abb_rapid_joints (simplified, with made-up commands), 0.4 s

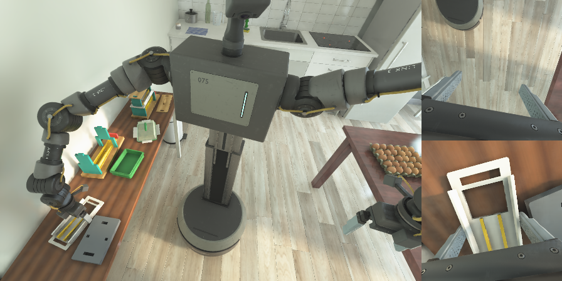R joints 65 47 -114 59 -44 5 109, 486 -522 19, 0 0 -100, 3 100 0, 96. L joints -17 129 6 124 -57 22 138, 377 480 432, 0 0 -100, 0 100 0, 110. Torso joints 913. Base. Camera 668 116 936, -67 -18 -72, -31 95 5
T_ROB_R: MoveAbsJ [64.6,47.3,-114.5,58.7,-44.0,5.4,109.2], v10, fine, tool0;
T_ROB_R: g_MoveTo 96.3;
T_ROB_L: MoveAbsJ [-16.7,128.5,5.9,123.6,-56.9,22.4,138.2], v10, fine, tool0;
T_ROB_L: g_MoveTo 110.0;
Set_torso [913.1];
Set_base [0.0,0.0,0.0];

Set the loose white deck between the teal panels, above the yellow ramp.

T_ROB_R: MoveAbsJ [65.5,47.7,-115.2,59.8,-44.1,5.3,109.8], v20, fine, tool0;
T_ROB_R: g_MoveTo 83.7;
T_ROB_L: MoveAbsJ [-17.0,128.4,5.9,123.7,-56.8,22.1,138.3], v10, fine, tool0;
Set_torso [915.2];
